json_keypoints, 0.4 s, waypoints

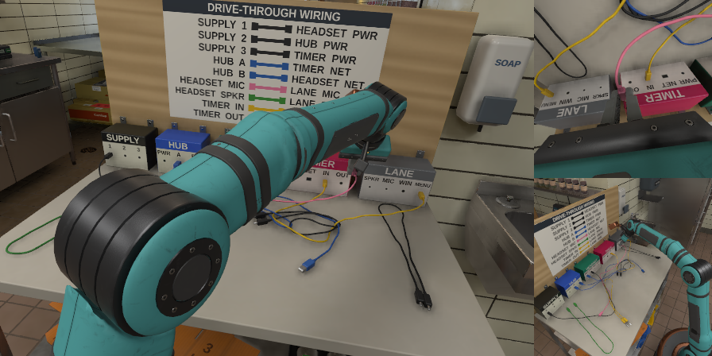R 729 -570 121, 50 -10 -86, 20 98 0, 12. Base. Camera -28 -227 490, 88 -14 -46, -12 -99 6
{"arm": {"points": [669.9, -557.1, 224.5, 726.1, -585.1, 121.0, 732.6, -554.1, 121.0]}, "base": [0.0, 0.0, 0.000]}

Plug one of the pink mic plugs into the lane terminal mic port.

{"arm": {"points": [653.3, -653.3, 187.6, 708.4, -679.3, 83.8, 713.8, -660.1, 83.7]}, "base": [0.2, 0.0, 0.000]}
